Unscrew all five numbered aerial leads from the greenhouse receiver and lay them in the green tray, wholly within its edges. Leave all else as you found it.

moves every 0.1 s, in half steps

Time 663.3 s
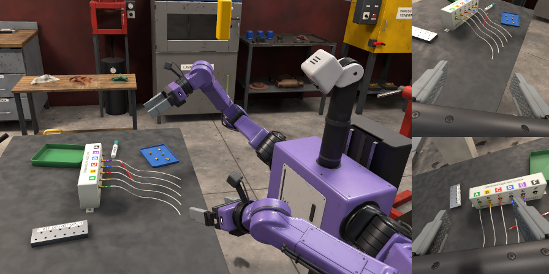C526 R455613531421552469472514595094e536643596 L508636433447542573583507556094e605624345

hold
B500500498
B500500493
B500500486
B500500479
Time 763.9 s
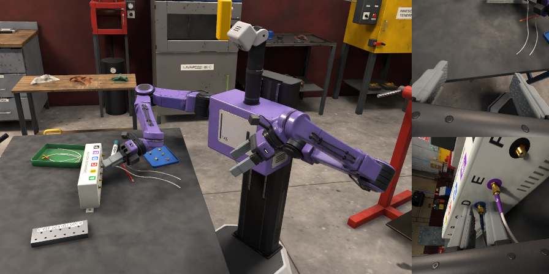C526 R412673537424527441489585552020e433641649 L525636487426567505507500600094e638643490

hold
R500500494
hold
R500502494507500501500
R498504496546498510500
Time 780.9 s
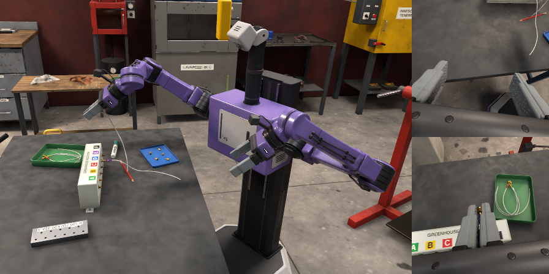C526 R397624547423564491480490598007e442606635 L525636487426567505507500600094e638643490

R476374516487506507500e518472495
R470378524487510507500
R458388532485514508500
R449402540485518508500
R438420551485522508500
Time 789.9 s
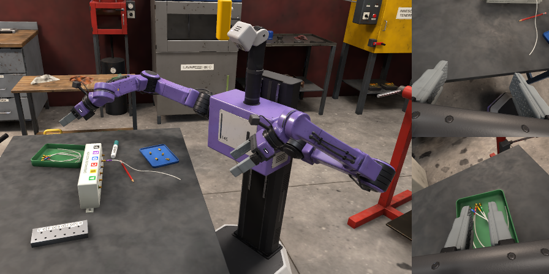C526 R365647578420560499505508600025e437626655 L525636487426567505507500600094e638643490

R615490468471490508500
R618506457468490505500
R617510451466492504500
R619514450466492504500
R617514449465492505500
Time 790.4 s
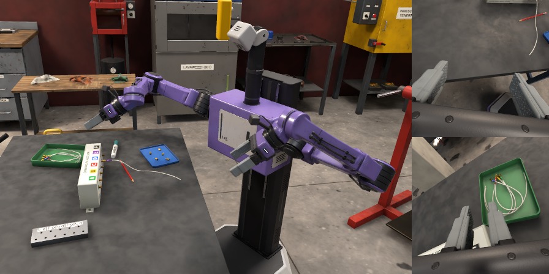C526 R391648569418553479497533594025e439630663 L525636487426567505507500600094e638643490

R615522449463490504500
R605532447460490504500
R582552451460488501500
R558570456459486500500
R534584461459486497500
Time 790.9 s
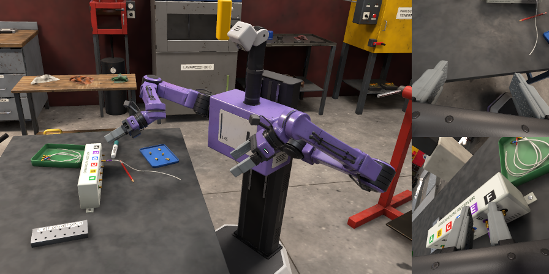C526 R411658558419541458488560579025e439633663 L525636487426567505507500600094e638643490

R519584468463486495500
R511560477476488496500
hold
R503508497496498499500
hold
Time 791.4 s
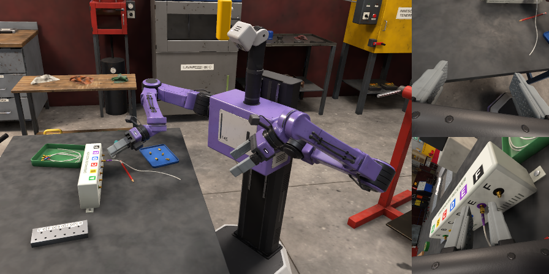C526 R413667554423535448485571569025e439639665 L525636487426567505507500600094e638643490

R500500500
R497502497497500500500
R494512486483500498500
R491524475467502494497
R488530466463502493500
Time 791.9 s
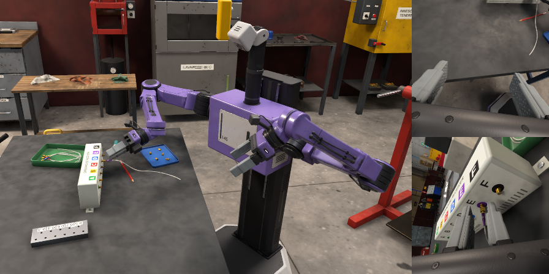C526 R411670551423530444488579560022e438640664 L525636487426567505507500600094e638643490

R486526465466500492500
R489518473477500495500
R493508487489500497478
R498502496
hold
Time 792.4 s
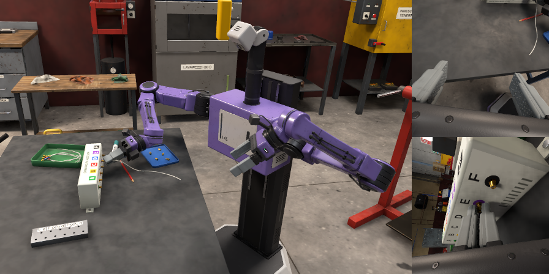C526 R410673547423525441491587549007e437641660 L525636487426567505507500600094e638643490

hold
R500500497507500501500 L501500499
R499502499546500510500
R497504500590500519500
R497506503620498525500
R497506506629498526500e487424391
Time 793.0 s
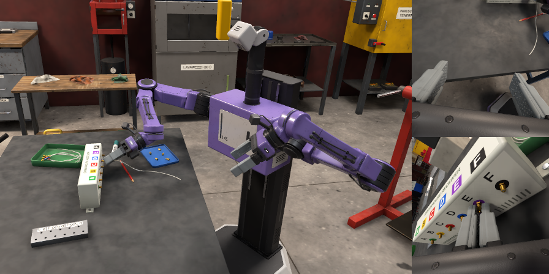C526 R410674548421539453486564575007e434634652 L526636487426567505507500600094e638643490

R497506509631498525500 L497500500
R496504510631498525500
R496502510632498523500
R496500513632500523500
R496498513631500525500
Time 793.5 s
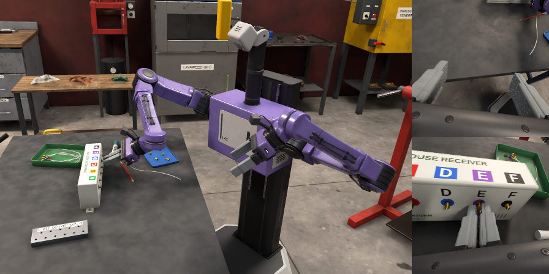C526 R409674549411545504483456588007e439614620 L526636487426567505507500600094e638643490

R496496513624500523500
R496496510585502515500
R496498510534502505510
R496502507466502492500
R497504503415500483500
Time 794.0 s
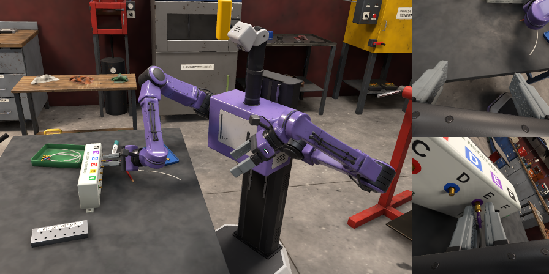C526 R409673550407528524489418556017e448608604 L525636487426567505507500600094e638643490

R501506496382500477500
R501504490372500475500 L501500499
R503502489371500474500
R501500490371500474500
R503498491369500475500
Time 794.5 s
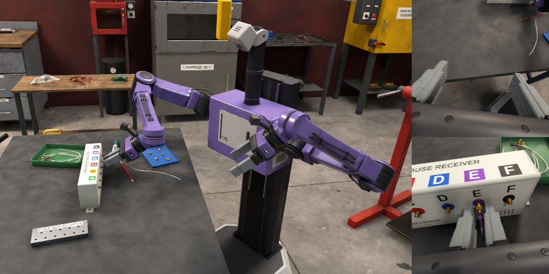C526 R409674548415550483481502598017e434624636 L525636487426567505507500600094e638643490

R501496493369500475500
R501494493369498475500
R501492496376498477500
R503494497413498484500
R503498500463498493483 L499500501
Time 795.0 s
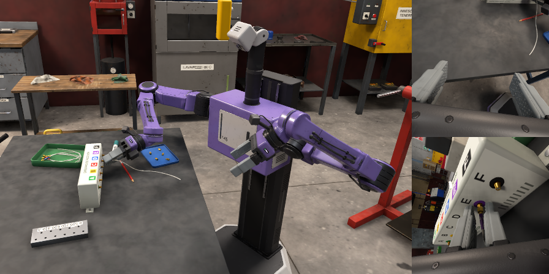C526 R409673547423528443490583555017e436641659 L525636487426567505507500600094e638643490

R501502501530498506500
R500504503585498517500
R500506503618500523500 L501500499
R499506507629500526500
R499506510632498526500
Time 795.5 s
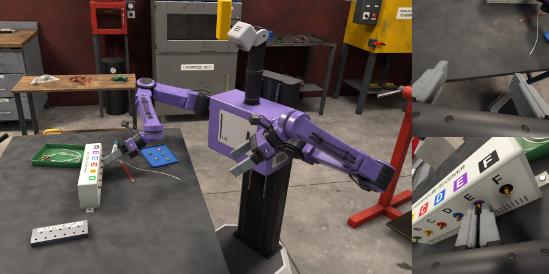C526 R409674548418546465483538591007e433632647 L525636487426567505507500600094e638643490

R499504510631498525500
R499502513631500525500 L499500501
R499500513631500525500
R498498514632502523500
R498496514625502522500
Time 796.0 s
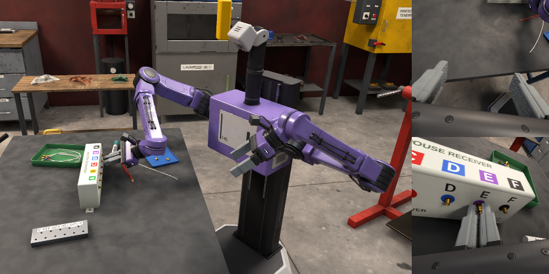C526 R409674549409541508483447583007e442611614 L525636487426567505507500600094e638643490

R499496513585502515500
R499498510533502506510
R500502508466502492500
R499504504415502483500
R500506497382500477500
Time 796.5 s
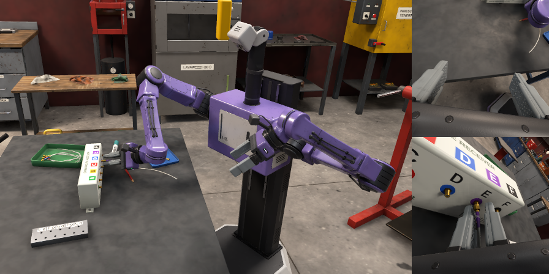C526 R409674551408535518486428568017e445609610 L525636487426567505507500600094e637643490

R501506490373500474500 L501500499
R503502489371500474500
R503500489371500474500
R501498490369500475500
R500498492369500475500
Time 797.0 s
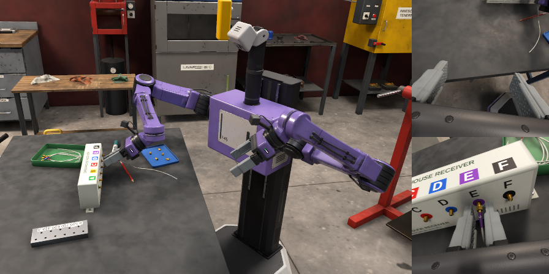C526 R410674548416550477481512597017e433629642 L526636487426567505507500600094e638643490

R500496494369500475500
R501494496378498475500
R503496497413498481500
R503498500462498491483 L499500501
R501504501530498506500
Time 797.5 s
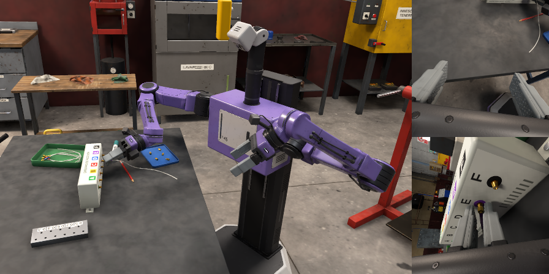C526 R409673547423527442491585551007e436642660 L525636487426567505507500600094e638643490

R500504503584498519500
R499506504620500525500
R499506507629500526500
R499504510632498526500
R499504510631498525500
